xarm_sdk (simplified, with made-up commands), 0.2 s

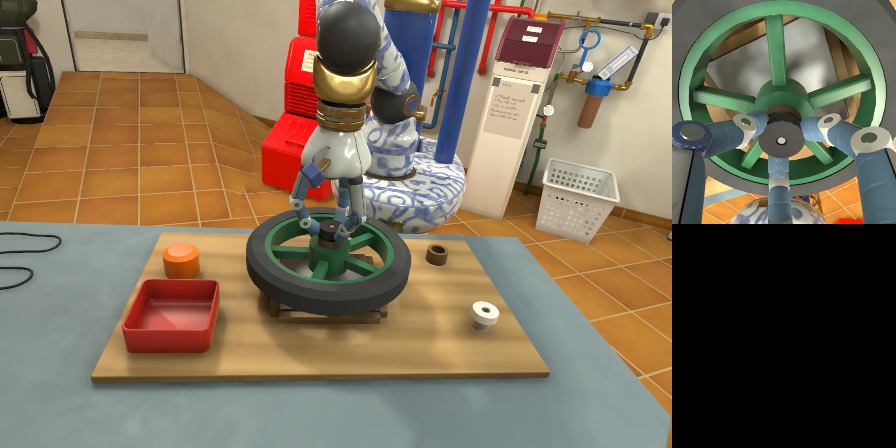R 561 -46 969, -1 0 -100, -61 -79 0, 28, tips 0 -22 146, 14 14 145, -23 7 146. Camera 1090 34 1277, -86 -12 -49, -18 98 9
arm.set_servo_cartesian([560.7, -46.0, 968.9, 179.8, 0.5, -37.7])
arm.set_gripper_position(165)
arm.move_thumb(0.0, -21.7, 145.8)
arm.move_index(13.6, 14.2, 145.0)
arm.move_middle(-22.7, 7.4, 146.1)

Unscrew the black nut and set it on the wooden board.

arm.set_servo_cartesian([559.4, -44.4, 969.7, 179.8, 0.5, -11.2])
arm.set_gripper_position(75)
arm.move_thumb(0.0, 9.3, 126.8)
arm.move_index(-15.4, -12.8, 118.0)
arm.move_middle(20.3, -8.6, 115.1)
